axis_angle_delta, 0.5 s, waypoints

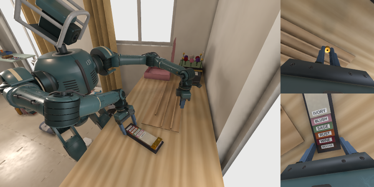R 358 64 17, 30 -1 -96, -5 -100 -1, 79. L 552 347 73, 0 1 -100, 51 -86 -1, 16. Base. Camera 699 -300 563, -49 68 -54, 82 57 -3

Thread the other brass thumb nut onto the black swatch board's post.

right position: 0.0 0.0 0.0; rotation: -0.99 0.09 0.13 0.1; gripper: 7.3
left position: -1.2 -12.5 0.0; rotation: -0.10 -0.10 -0.99 5.8; gripper: 1.0
